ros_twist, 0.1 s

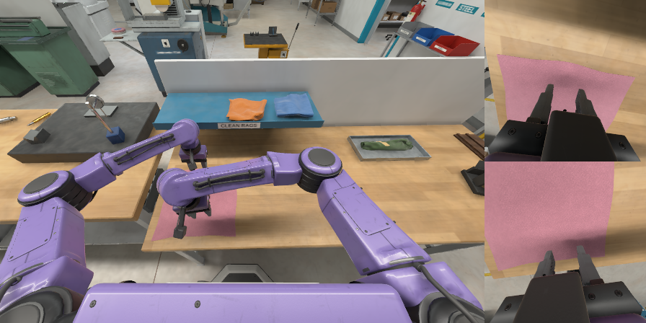R 329 141 86, 7 -7 -100, 13 -99 8, 42. L 530 187 63, 0 0 -100, 3 -100 0, 42. Base. Head 0 52. Camera 125 1 631, 62 0 -79, 0 -100 0

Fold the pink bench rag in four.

right_twist: {linear: {x: -0.026, y: 0.075, z: -0.049}, angular: {x: 0.09, y: 0.11, z: -0.19}}
right_gripper: {position: 0.042}
left_twist: {linear: {x: 0.000, y: 0.000, z: 0.000}, angular: {x: 0.00, y: 0.00, z: 0.00}}
left_gripper: {position: 0.042}
cmd_vel: {linear: {x: 0.000, y: 0.000}, angular: {z: 0.00}}
head: {pan: 0.00, tilt: 0.00}
